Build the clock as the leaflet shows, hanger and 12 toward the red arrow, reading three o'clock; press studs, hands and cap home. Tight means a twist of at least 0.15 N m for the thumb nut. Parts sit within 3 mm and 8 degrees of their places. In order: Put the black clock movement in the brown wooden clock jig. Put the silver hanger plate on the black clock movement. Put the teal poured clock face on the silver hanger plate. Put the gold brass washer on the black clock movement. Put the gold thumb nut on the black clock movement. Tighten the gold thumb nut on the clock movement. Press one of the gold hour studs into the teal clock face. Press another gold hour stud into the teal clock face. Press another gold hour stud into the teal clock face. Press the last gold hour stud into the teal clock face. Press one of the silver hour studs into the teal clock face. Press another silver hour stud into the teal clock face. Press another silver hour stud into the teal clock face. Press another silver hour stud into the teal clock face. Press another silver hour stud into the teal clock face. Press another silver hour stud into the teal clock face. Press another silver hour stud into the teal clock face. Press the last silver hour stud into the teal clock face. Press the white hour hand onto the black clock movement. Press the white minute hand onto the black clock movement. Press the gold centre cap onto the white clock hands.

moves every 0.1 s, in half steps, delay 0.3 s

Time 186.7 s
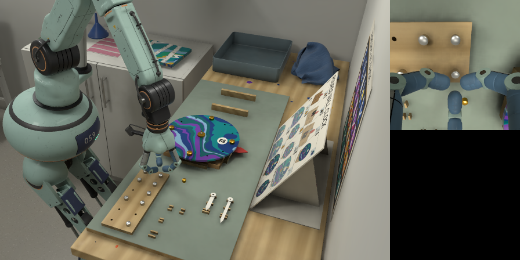C536 R476700473500600500578500563015t500484633i514508632m487508633e435573515

R499512501
hold
hold
Rt500505500i496498500m505497500
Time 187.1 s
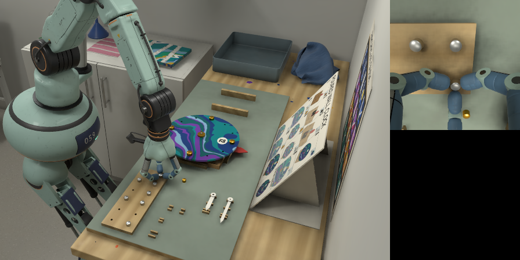C536 R476705473500600500578500563015t500484633i514508632m487508633e438575513

hold
Rt500505500
Rt500500499i499500500m501499499
Rt500502498i497498498m504498497
Rt500504497i494497496m506497495
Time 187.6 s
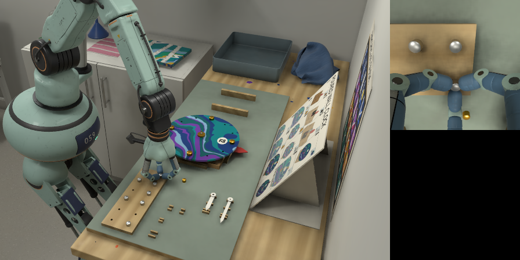C536 R476705473500600500578500563009t500488633i512507633m490506634e437575513

hold
Ri495497496
Rt500503498
hold
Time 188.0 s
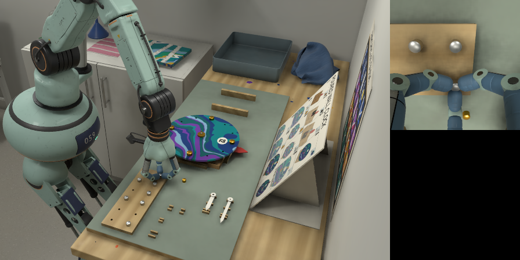C536 R476705473500600500578500563007t500489632i511506632m490506632e437575513

hold
R500490500
R501480499
R504468501
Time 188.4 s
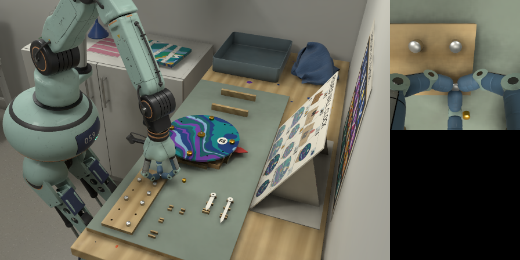C536 R476705473500600500578500563007t500489632i511506632m490506632e437575513

R511458505
R533454515
R553460526
R574472536
